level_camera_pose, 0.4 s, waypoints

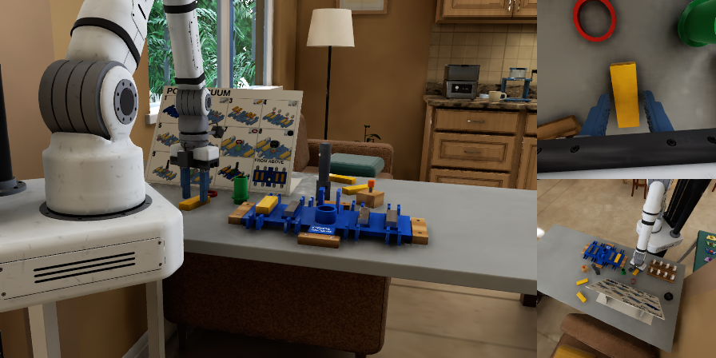R -171 322 1109, 0 100 0, 88 0 -48, 41. Base. Camera 1169, 1 24 97, 100 -2 0
R457580527500600500588500452041 B500500500

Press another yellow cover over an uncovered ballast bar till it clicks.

R457583527500600500588500452041
